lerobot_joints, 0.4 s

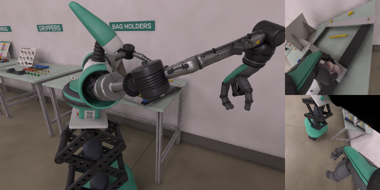R joints 141 61 -114 53 115 -115 -104, 472 -526 304, 6 -34 -94, -16 92 -35, 44, tips 15 17 124, 24 76 125, 6 77 126, -10 40 66, -22 39 60. L joints 118 37 -121 97 83 -101 149, 519 247 63, 0 0 -100, 5 -100 0, 23, tips 15 -27 124, 23 -66 125, 6 -65 124, -10 -40 59, -21 -40 53. Torso joints 195. Base. Camera 47 -897 545, 25 89 -38, 96 -28 -2
{"right_j1.pos": 141.0, "right_j2.pos": 61.3, "right_j3.pos": -114.3, "right_j4.pos": 52.7, "right_j5.pos": 115.0, "right_j6.pos": -115.3, "right_j7.pos": -104.4, "right_grip.pos": 46, "right_thumb_x.pos": 15.3, "right_thumb_y.pos": 17.0, "right_thumb_z.pos": 124.2, "right_index_x.pos": 24.0, "right_index_y.pos": 76.3, "right_index_z.pos": 125.3, "right_middle_x.pos": 5.9, "right_middle_y.pos": 76.7, "right_middle_z.pos": 125.6, "right_ring_x.pos": -9.9, "right_ring_y.pos": 40.3, "right_ring_z.pos": 66.3, "right_little_x.pos": -21.6, "right_little_y.pos": 38.8, "right_little_z.pos": 59.7, "left_j1.pos": 118.2, "left_j2.pos": 36.9, "left_j3.pos": -120.6, "left_j4.pos": 97.1, "left_j5.pos": 82.8, "left_j6.pos": -100.7, "left_j7.pos": 148.6, "left_grip.pos": 24, "left_thumb_x.pos": 15.2, "left_thumb_y.pos": -27.3, "left_thumb_z.pos": 124.0, "left_index_x.pos": 23.3, "left_index_y.pos": -66.1, "left_index_z.pos": 124.9, "left_middle_x.pos": 5.8, "left_middle_y.pos": -65.0, "left_middle_z.pos": 123.9, "left_ring_x.pos": -9.6, "left_ring_y.pos": -40.4, "left_ring_z.pos": 58.6, "left_little_x.pos": -21.3, "left_little_y.pos": -40.3, "left_little_z.pos": 53.4, "t1.pos": 195.1, "forward.pos": 0.0, "left.pos": 0.0, "turn_left.pos": 0.0}

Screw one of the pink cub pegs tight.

{"right_j1.pos": 140.9, "right_j2.pos": 61.2, "right_j3.pos": -114.4, "right_j4.pos": 52.7, "right_j5.pos": 115.0, "right_j6.pos": -115.2, "right_j7.pos": -104.4, "right_grip.pos": 46, "right_thumb_x.pos": 15.3, "right_thumb_y.pos": 17.0, "right_thumb_z.pos": 124.2, "right_index_x.pos": 24.0, "right_index_y.pos": 76.3, "right_index_z.pos": 125.3, "right_middle_x.pos": 5.9, "right_middle_y.pos": 76.7, "right_middle_z.pos": 125.6, "right_ring_x.pos": -9.9, "right_ring_y.pos": 40.3, "right_ring_z.pos": 66.3, "right_little_x.pos": -21.6, "right_little_y.pos": 38.8, "right_little_z.pos": 59.7, "left_j1.pos": 124.2, "left_j2.pos": 53.1, "left_j3.pos": -125.9, "left_j4.pos": 117.6, "left_j5.pos": 58.1, "left_j6.pos": -79.4, "left_j7.pos": 111.0, "left_grip.pos": 9, "left_thumb_x.pos": 16.3, "left_thumb_y.pos": -47.0, "left_thumb_z.pos": 118.1, "left_index_x.pos": 22.7, "left_index_y.pos": -58.1, "left_index_z.pos": 122.9, "left_middle_x.pos": 6.3, "left_middle_y.pos": -60.1, "left_middle_z.pos": 121.9, "left_ring_x.pos": -10.4, "left_ring_y.pos": -41.1, "left_ring_z.pos": 57.2, "left_little_x.pos": -21.6, "left_little_y.pos": -41.9, "left_little_z.pos": 51.2, "t1.pos": 195.8, "forward.pos": 0.0, "left.pos": 0.0, "turn_left.pos": 0.0}
